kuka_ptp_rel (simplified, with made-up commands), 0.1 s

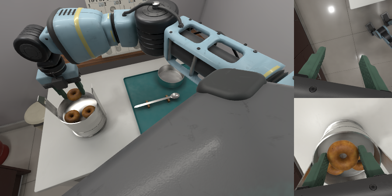R joints 117 7 -99 66 95 -83 78, 578 -20 171, 0 0 -100, -34 -94 0, 55. L joints 122 73 -74 126 -74 108 8, 368 339 318, 0 0 -100, -74 -67 0, 62. Torso joints 427. Base. Head -39 54. Camera 160 -46 567, 46 -37 -81, -63 -78 0

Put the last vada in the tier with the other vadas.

R: PTP_REL {A1 -0.80, A2 -0.09, A3 -0.76, A4 -0.23, A5 -0.36, A6 1.12, A7 -0.07}
R: GRIP(51.8)
L: PTP_REL {A1 0.08, A2 -0.01, A3 0.05, A4 0.01, A5 0.07, A6 0.06, A7 0.05}
